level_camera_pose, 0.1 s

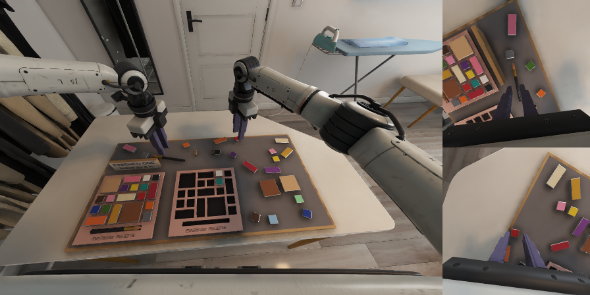R 73 442 453, 0 100 0, 39 0 -92, 36. L -214 420 349, 0 100 0, 21 0 98, 22. Base. Head 0 50. Camera 1303, 0 77 64, 100 0 0
R518611363500600500539500408036 L447605337500600500521500598022 B500500500 E500500

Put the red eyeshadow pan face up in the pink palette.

R518612364500600500538500407036 L446605337
